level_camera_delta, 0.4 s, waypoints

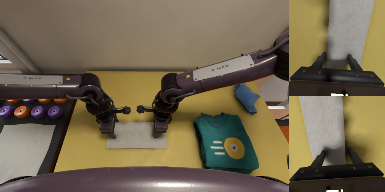R 55 620 235, -11 99 -5, 0 5 100, 74. L -138 620 232, 10 99 -5, 0 -5 -100, 70. Base. Head 0 56. Camera 1416, 0 83 55, 100 0 0

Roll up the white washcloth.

R500500501500500500493 L500500500500500500497 B500500500
